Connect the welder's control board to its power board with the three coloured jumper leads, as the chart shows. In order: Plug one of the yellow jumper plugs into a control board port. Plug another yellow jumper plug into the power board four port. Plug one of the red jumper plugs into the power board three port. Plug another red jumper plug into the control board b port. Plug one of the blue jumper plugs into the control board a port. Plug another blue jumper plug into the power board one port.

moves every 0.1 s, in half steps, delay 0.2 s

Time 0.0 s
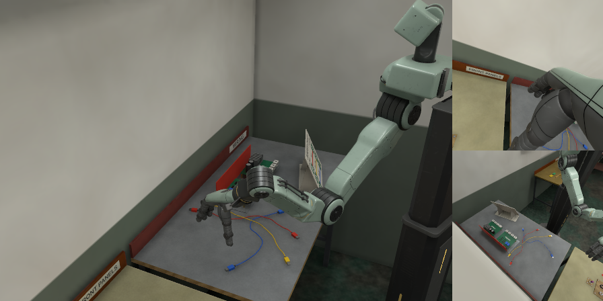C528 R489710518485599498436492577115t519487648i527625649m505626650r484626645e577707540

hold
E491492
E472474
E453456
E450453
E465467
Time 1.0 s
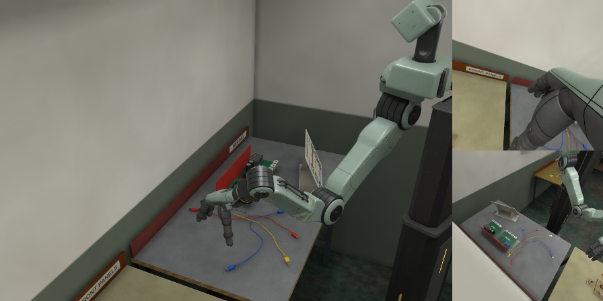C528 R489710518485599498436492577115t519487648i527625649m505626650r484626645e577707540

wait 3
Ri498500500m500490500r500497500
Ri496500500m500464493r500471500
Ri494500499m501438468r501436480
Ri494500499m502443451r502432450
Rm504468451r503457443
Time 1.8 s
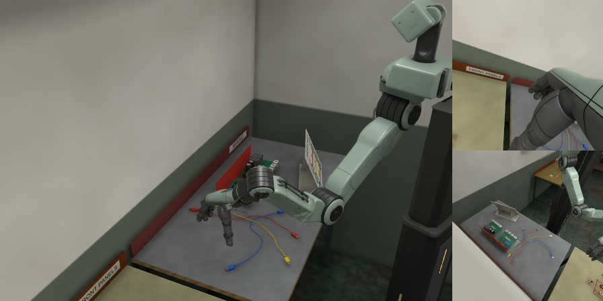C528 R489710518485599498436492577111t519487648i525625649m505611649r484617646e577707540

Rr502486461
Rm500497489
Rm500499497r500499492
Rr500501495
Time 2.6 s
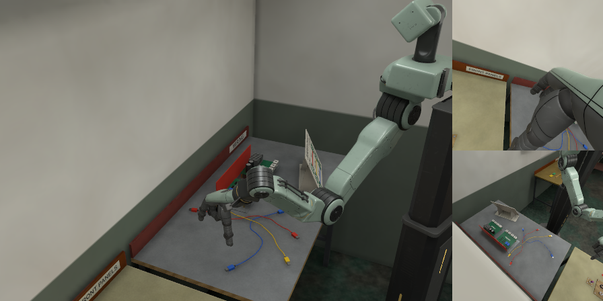C528 R489710518485599498436492577083t519487647i519625648m508552590r487548580e577707540

R524524529495492504500t500509501i500487501
R534532540495488504500t500510500i500489500
R544542552494486505500t500510500i500489500
R550550560492482506500t500511500i500490500
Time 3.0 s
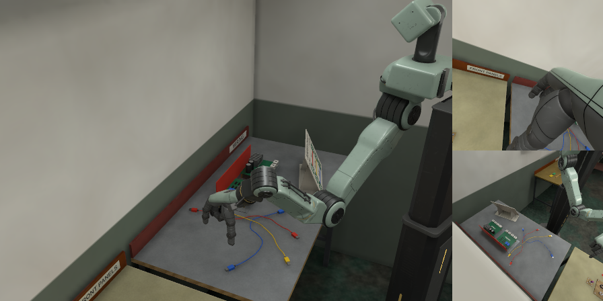C528 R492714521484599496434492574068t520494649i519611650m508552590r487548580e580712544

R553554566491478505500t500511500i500489500
R553554566491478505500t500511500i500489500
R553554566490478506500t500511500i500489500
R553556566488476505500t499511500i500489500
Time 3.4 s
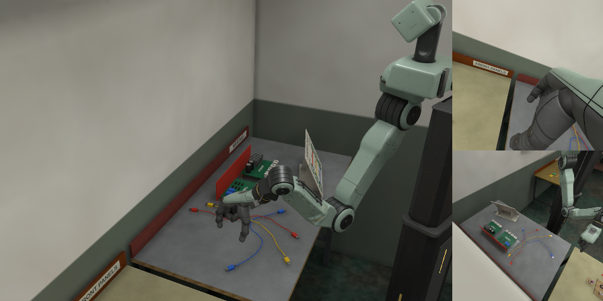C528 R502724534481597487424493565048t520508649i519597650m508552590r487548580e594729558

R553556566488474505500t500510500i500493500
R554558567488474505500t500510500i500494500
R552556568487474503500t500510500i500495500
R550554565487474503500t500501499i500495499m500500499
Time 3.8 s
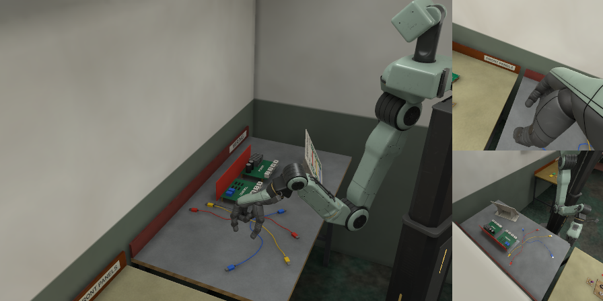C528 R514736548480595476413495549028t519521649i520584650m508552590r487548580e614741576

R549552561487476503500t500499500i500498500
R546550558488478502500t500501500
R544546555488478502500t500504500
R541546552487478500500t500505500m500500501
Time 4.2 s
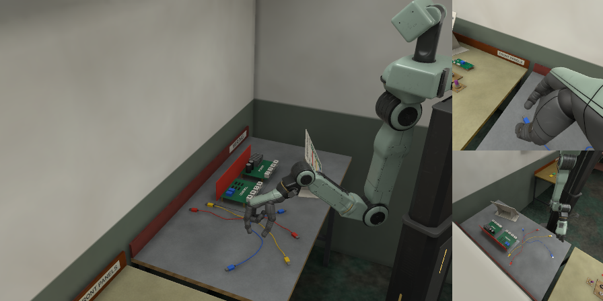C528 R526749562484591462405496531020t519527648i520579650m508552589r487548580e637746587

R541548552489480499500t500508499i501491498m500500499r500500499
R541548555490480501500t500502500i500500499m500500501r500500501
R544548555489478499500r500500501
R544548555489478499500i499504501
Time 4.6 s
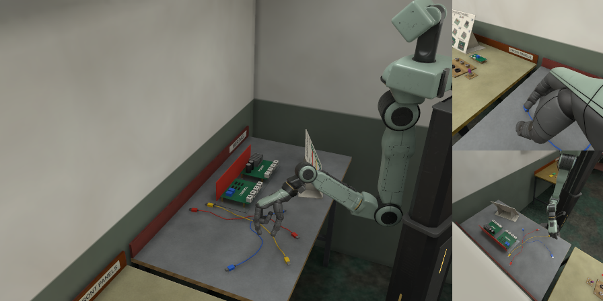C528 R536759574491587452401498515014t519532648i520578650m508552589r487548579e649746587

R546554558489478499500
R546562561490476498500
R543562558492478496500
R538560549492480496500
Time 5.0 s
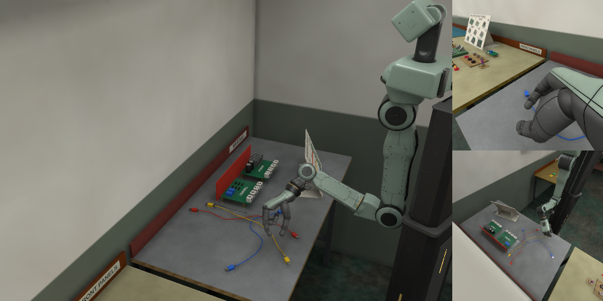C528 R546770586499582443400498499014t519532648i520580650m508552590r487548580e650745583

R531556540493484495500r500500499
R523548530496488495500
R517538523497490497500
R510530515499492498500
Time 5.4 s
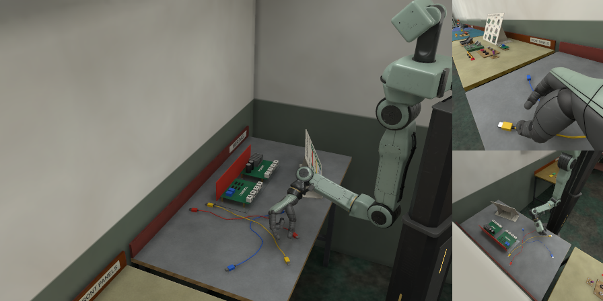C528 R555783597509578438401499484014t519532648i520580650m508552590r487548580e645746585

R505516509
hold
R502500499502500499500
hold
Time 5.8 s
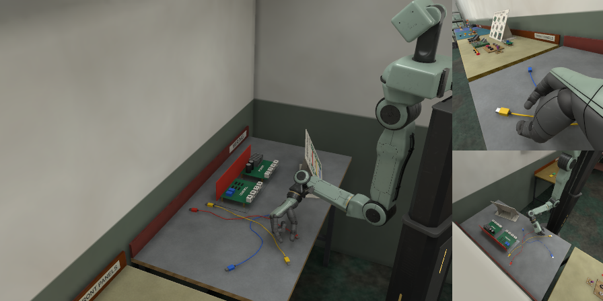C528 R558789601513576437402499479015t519532648i520580650m508552590r487548579e642746588

R499500498
R498502488
R497504474500502500500
R496506459500504500500
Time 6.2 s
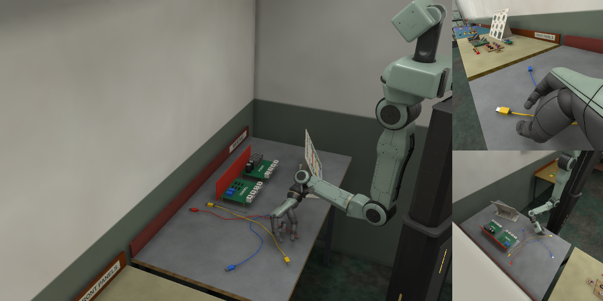C528 R558789601513577437402500479015t519532648i520580650m508552590r487548579e642746588

R496506446500504500500
R498508444500504500500
R497510450500506500500
R497516466
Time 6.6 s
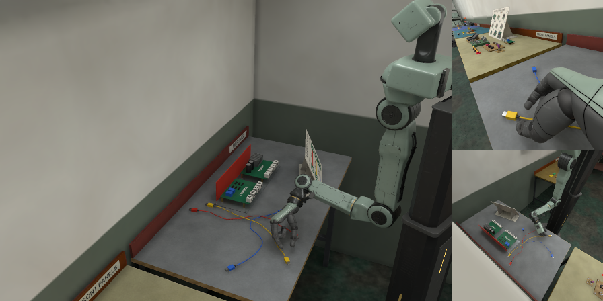C528 R557791592512577437402500481015t519532648i520580650m508552590r487548579e646746584

R499520480498504501500
R499514493
hold
hold
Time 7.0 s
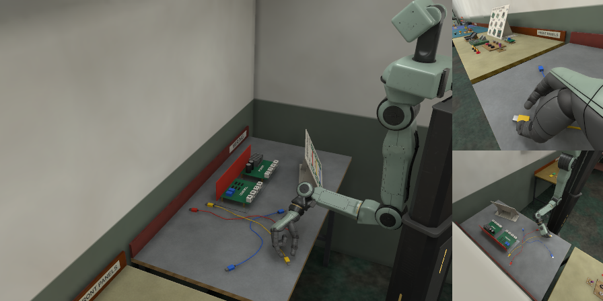C528 R557794584510577437401500484015t519532648i520580650m508552590r487548579e651745581

Rt500499500i500501500
R499502498t500498500i500503500
R499504498
R500506500
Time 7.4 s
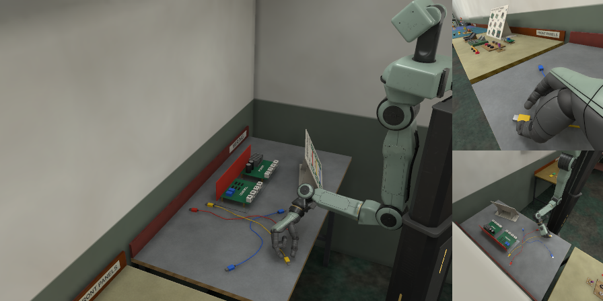C528 R557795583510577436401500484015t519532648i520580650m508552590r487548579e651745581

R500508500
R500506500
R500506500
R500506500
